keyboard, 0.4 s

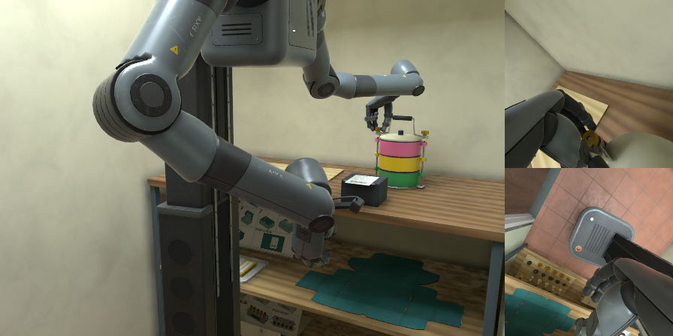R 157 358 879, 46 36 81, -38 91 -18, 35, tips 17 21 124, 26 72 125, 6 73 124, -15 73 121. L 463 197 1591, -1 100 0, 57 0 -82, 23, tips 17 -27 124, 25 -67 125, 6 -66 125, -13 -40 66. Base. Camera 1244, 0 21 98, 100 1 0

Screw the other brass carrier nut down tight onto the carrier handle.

R> x1 L> d1 f1 s2 k1 e18 x20 thumb 1 -13 -4 index -1 7 -2 middle 0 5 -3 ring 0 0 -2
